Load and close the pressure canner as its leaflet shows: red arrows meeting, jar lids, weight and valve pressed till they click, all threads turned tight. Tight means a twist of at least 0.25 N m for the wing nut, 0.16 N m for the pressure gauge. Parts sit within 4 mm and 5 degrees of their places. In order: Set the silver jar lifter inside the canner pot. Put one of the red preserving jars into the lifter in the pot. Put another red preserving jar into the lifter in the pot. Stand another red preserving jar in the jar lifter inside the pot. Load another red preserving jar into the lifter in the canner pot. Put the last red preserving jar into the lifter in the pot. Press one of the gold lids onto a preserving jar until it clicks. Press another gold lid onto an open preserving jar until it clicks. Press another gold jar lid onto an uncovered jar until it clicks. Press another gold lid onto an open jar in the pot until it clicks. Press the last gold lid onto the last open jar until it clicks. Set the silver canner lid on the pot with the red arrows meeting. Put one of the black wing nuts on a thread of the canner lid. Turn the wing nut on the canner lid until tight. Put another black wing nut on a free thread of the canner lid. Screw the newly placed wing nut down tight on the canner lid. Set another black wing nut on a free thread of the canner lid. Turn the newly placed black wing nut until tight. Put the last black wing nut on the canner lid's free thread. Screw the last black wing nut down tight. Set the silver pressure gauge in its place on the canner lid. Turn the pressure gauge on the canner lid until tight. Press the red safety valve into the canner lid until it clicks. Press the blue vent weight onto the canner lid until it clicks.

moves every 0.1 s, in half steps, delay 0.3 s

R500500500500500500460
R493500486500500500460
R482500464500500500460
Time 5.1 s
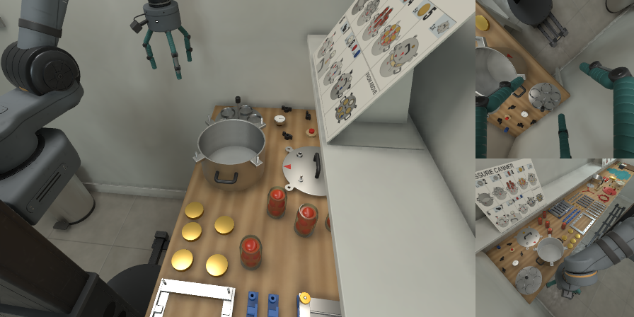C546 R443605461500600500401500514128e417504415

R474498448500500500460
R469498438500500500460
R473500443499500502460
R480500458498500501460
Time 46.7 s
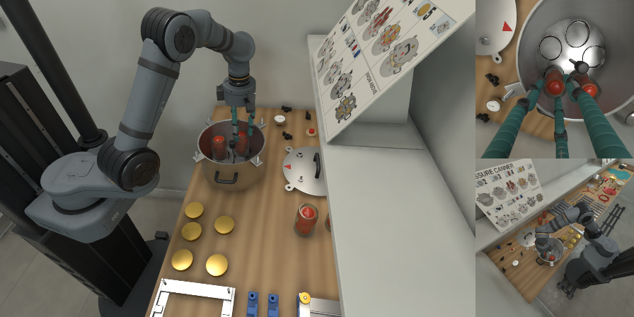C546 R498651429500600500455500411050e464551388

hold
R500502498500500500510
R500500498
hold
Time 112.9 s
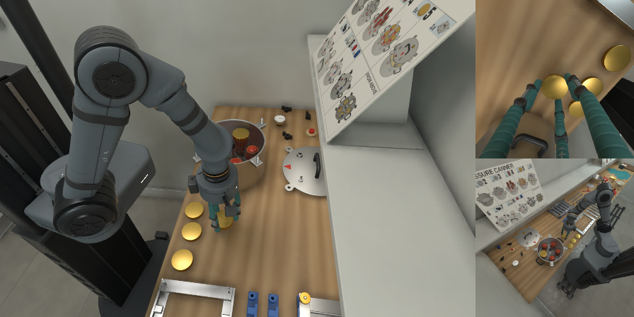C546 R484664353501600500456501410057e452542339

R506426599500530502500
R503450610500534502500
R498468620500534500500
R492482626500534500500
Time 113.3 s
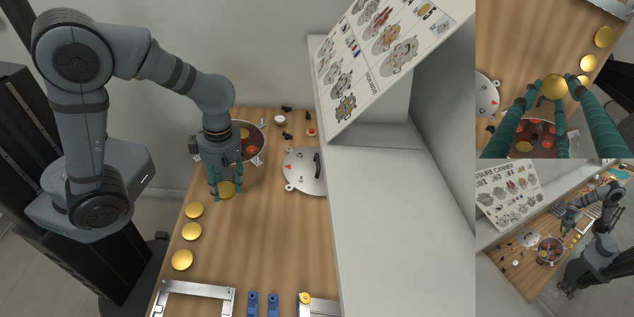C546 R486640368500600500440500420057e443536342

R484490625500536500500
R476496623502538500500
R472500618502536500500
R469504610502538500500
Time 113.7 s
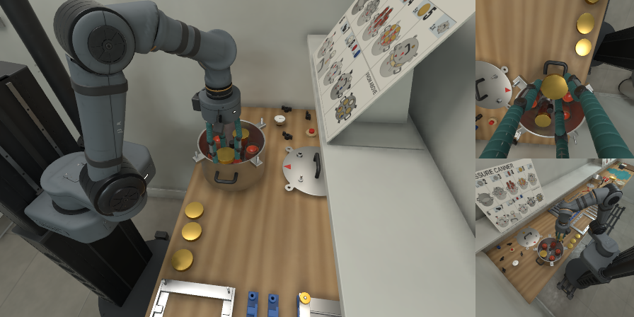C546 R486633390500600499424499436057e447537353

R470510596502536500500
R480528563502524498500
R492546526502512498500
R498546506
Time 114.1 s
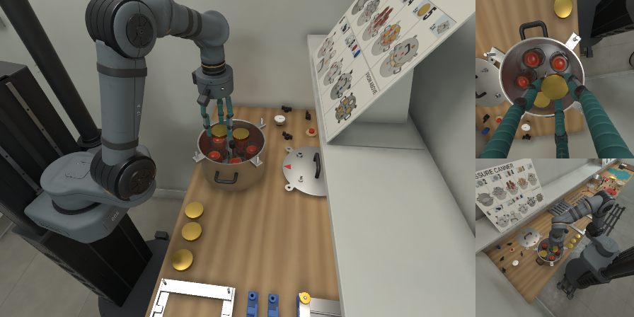C546 R480633416499600499408499460057e450540371

R500534498
R502518498
hold
hold
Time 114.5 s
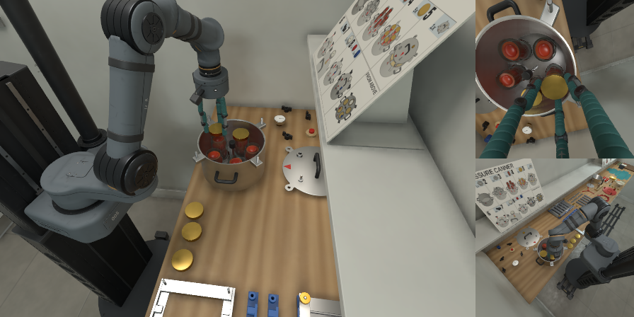C546 R477642425500600499404500472057e451543380

hold
hold
R500510500
R500520500
R502520500
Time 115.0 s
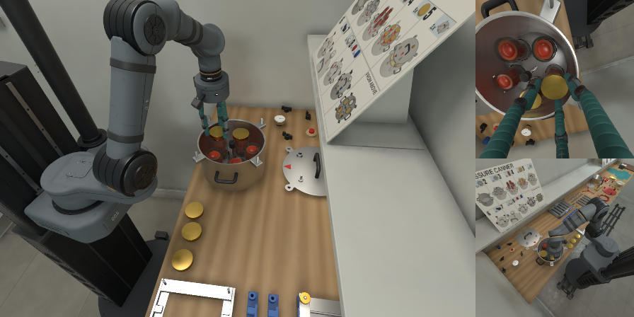C546 R478644425500600500404500472057e452543380

R500518500
R500516500
R500514500
R500514500
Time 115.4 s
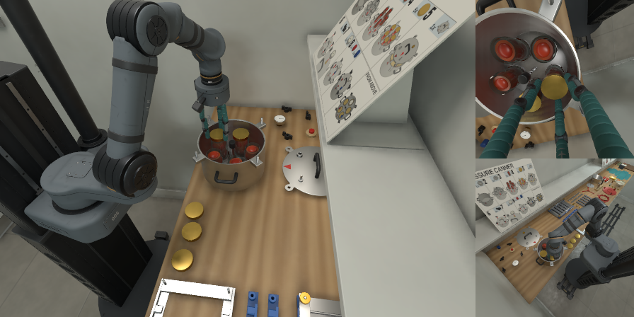C546 R478647425500600500404500472057e453545381

R500514500
R500522500
R500528500500500502500
hold
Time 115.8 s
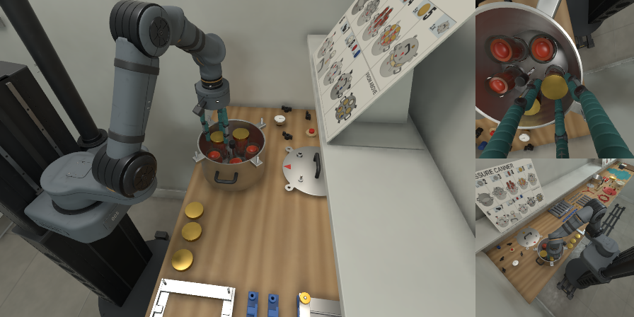C546 R478650425500600500404500472057e453545382

hold
hold
hold
R500510500498500502510
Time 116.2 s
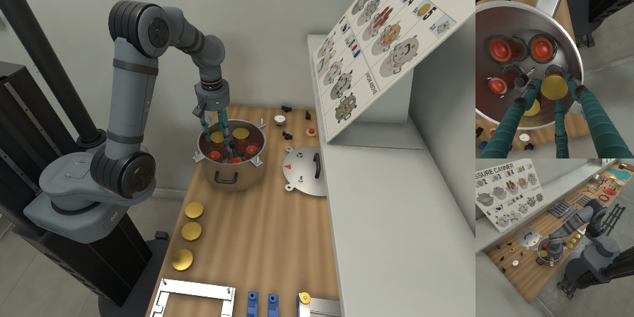C546 R478650425501600501404501472058e453545382

R500500500498500502507
R500496500
hold
hold
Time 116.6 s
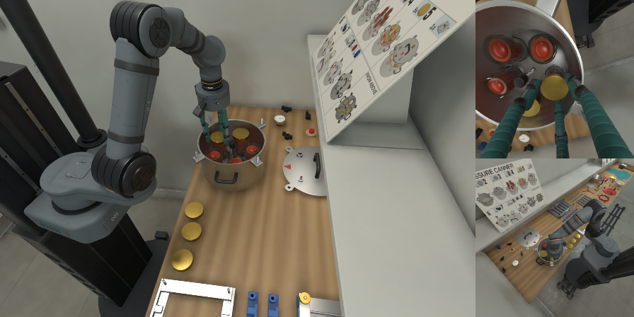C546 R478651425500600500404500472063e453546382

hold
hold
hold
hold
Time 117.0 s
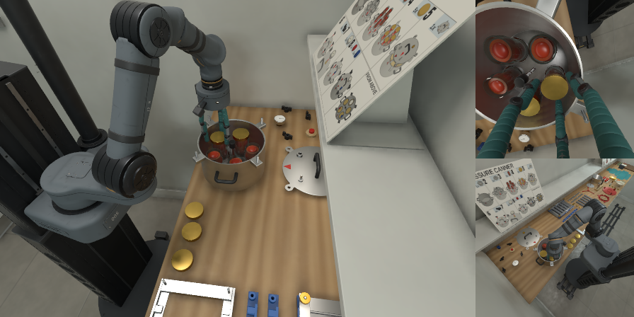C546 R478650425500600500404500472065e453545382

R500476500
R500450498
R497432492502502500500
R489432477502506500500
R476456438504512502500
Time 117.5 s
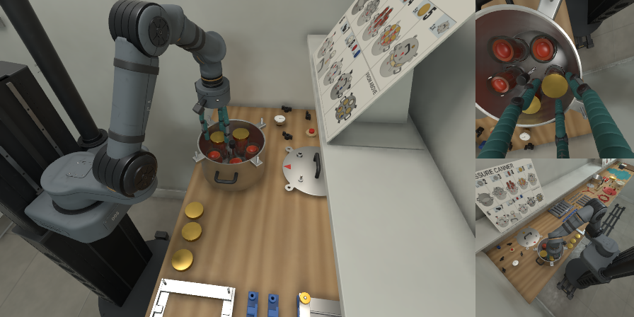C546 R478646425500600500404500472065e453545381

R460484401506518504500
R457496383508520503500
R464500379508520503500
R474506380506518502500
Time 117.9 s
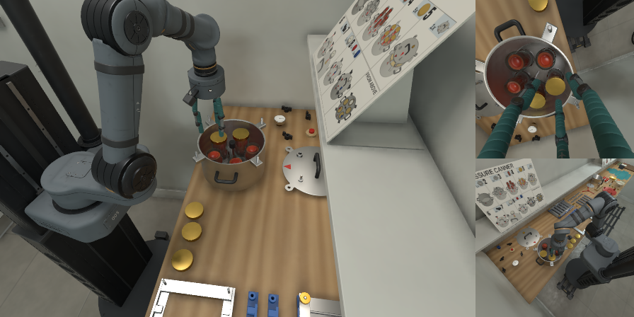C546 R473635413499600504402500480065e445537364

R482514379502516502500
R483530381500514502500
R485544383498514502500
R485558391494514504500e486508463
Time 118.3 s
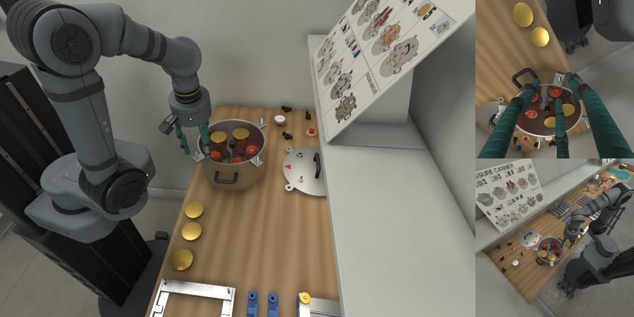C546 R467636389500600510400501492065e436534344

R484568399492516505500e505512480
R484574409490518505500
R489568427488516503500
R493556449490514499500
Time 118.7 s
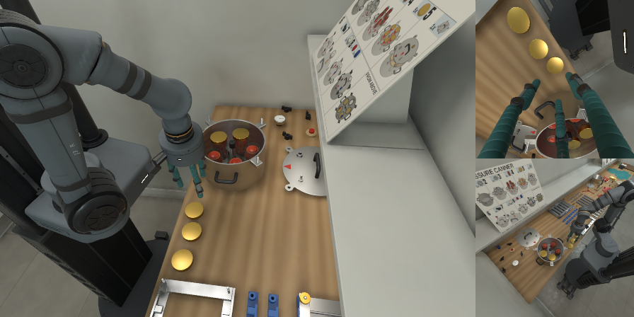C546 R464647365499600508400499503065e429534331

R490542463494510496500
R490528475496506496500
R493516486498504496500
R496508494e461526487
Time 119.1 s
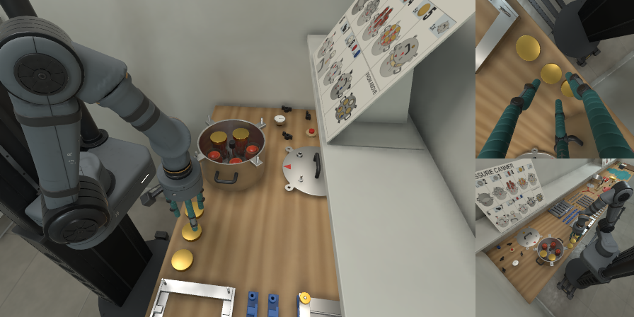C546 R461661350498600501401498515065e435537332

hold
hold
hold
hold
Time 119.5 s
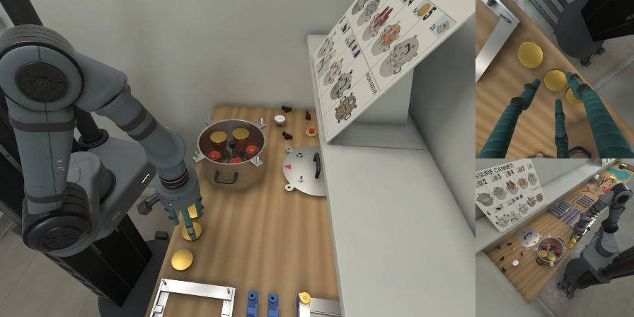C546 R460664347500600500402500518065e433539332

hold
R498500500500502500500
hold
R502500500
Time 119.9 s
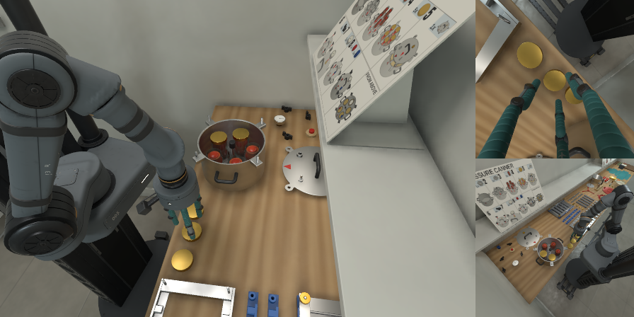C546 R460664347500600500402500517065e431541331

R500500500500500500510
R500508500
R500518500
R500526500
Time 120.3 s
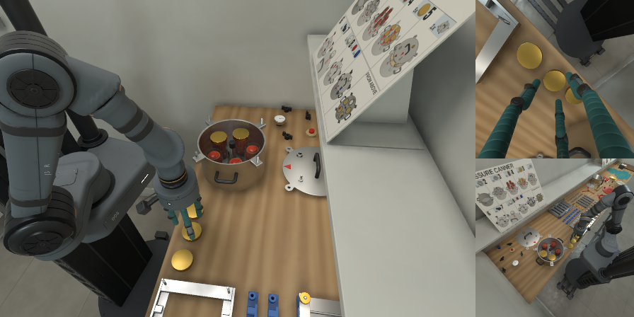C546 R460664347500600500402500518066e431541331

R500530500
R500526500
R500520500
R500516500
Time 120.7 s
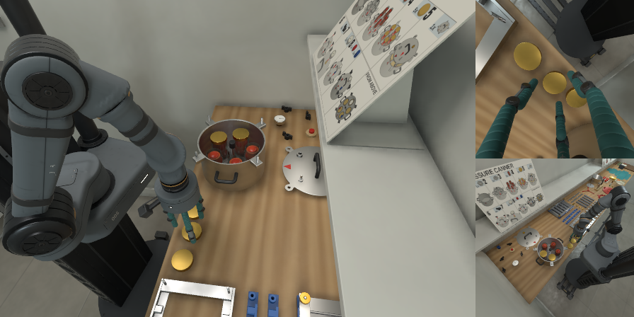C546 R460669347500600500402500518075e435544334

R500510500
R500506500
hold
hold
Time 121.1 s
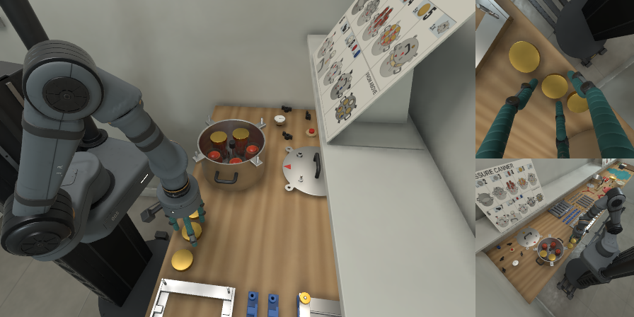C546 R460673347500600500402500518075e438546335

hold
R500502500500498500473
R500504502
hold
hold
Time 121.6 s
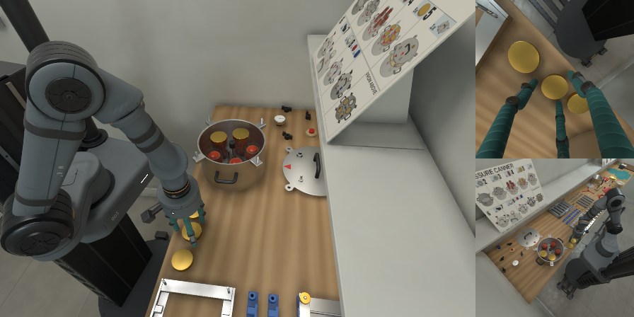C546 R460673347500600500402500518075e438546335

hold
hold
R500476498
R502448500
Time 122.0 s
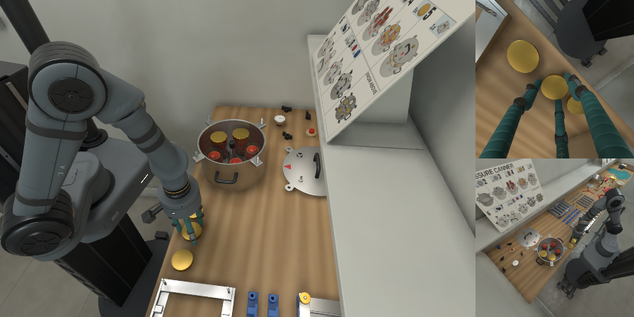C546 R460674347500600500401500517058e438546336

R513428515
R530416532500498500500
R549416551500496502500
R564420566498496502500
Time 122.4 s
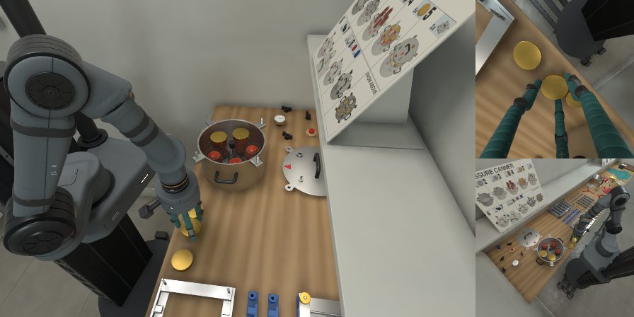C546 R461664349501600501401500517058e432541332

R571428575498496500500
R573434579500496500500
R573440583500496500500
R575446587
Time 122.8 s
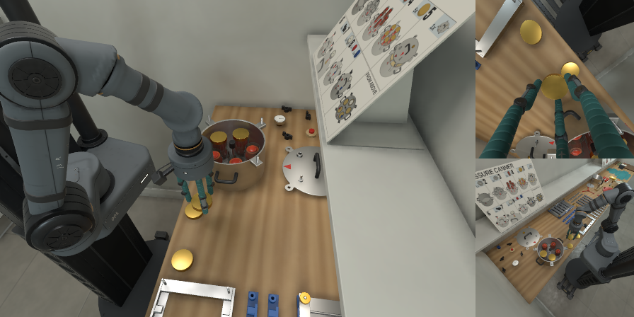C546 R474646362500600500401500514058e434538334

R574456593500498498500
R574466599500496498500
R572478603e567536578
R567492606
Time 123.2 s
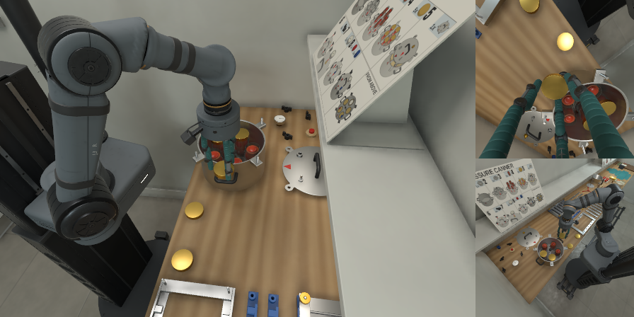C546 R490634380499600500401499512058e447541346

R556508604502502498500
R544522595
R526540562
R512554529
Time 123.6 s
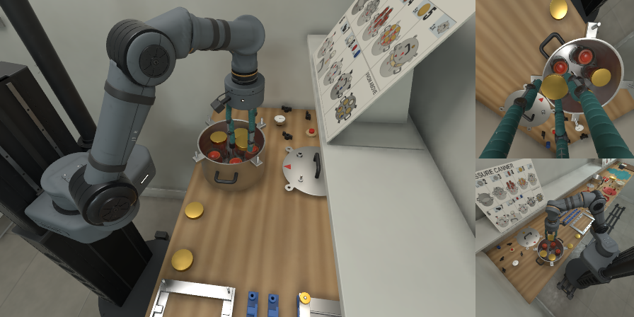C546 R504631403499600500401499512058e462549364

R503548508
R502536500
R500520500
hold
